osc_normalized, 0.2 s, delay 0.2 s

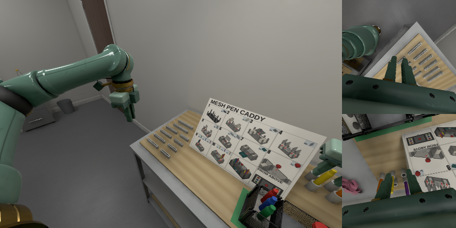R 495 -323 208, 17 -6 -98, 35 94 0, 33. L 431 333 279, 0 0 -100, 98 18 0, 13. Base. Camera 149 35 549, 76 33 -56, 39 -92 0

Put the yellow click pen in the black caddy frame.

[0.182, -0.200, -0.036, 0.040, 0.088, 0.001, 0.39, 0.000, 0.000, 0.000, 0.000, 0.000, 0.000, 0.77, 0.000, 0.000, 0.000]
